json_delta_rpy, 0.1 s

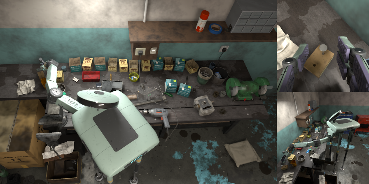R 1018 141 149, 69 34 -64, 45 -90 0, 48. Base. Camera -501 293 1757, 41 -38 -83, -59 -80 7

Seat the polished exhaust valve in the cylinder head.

{"arm": {"position": {"x": 3.2, "y": 1.3, "z": -6.0}, "grip": 0.31}}
